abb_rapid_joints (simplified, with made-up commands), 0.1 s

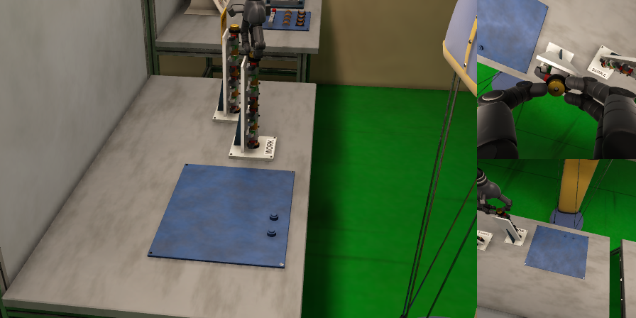R joints 105 67 -120 112 -73 -1 -151, 640 -494 337, 0 0 -100, 24 -97 0, 27, tips 0 -26 159, 15 24 160, -15 24 160. Torso joints 905. Base. Camera 667 1321 1022, 1 -86 -51, -100 -1 0
MoveAbsJ [104.6,67.1,-119.8,111.8,-72.8,-1.2,-150.6], v10, fine, tool0;
g_MoveTo 27.2;
Set_thumb [0.0,-25.8,158.5];
Set_index [15.2,23.6,160.4];
Set_middle [-15.2,24.4,160.4];
Set_torso [904.8];
Set_base [0.0,0.0,0.0];

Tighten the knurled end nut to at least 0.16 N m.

MoveAbsJ [104.6,67.1,-119.9,111.8,-72.8,-1.2,-150.4], v10, fine, tool0;
g_MoveTo 17.5;
Set_thumb [0.0,-20.9,159.4];
Set_index [15.2,18.6,160.4];
Set_middle [-15.2,19.4,160.4];
Set_base [-0.1,0.1,0.0];
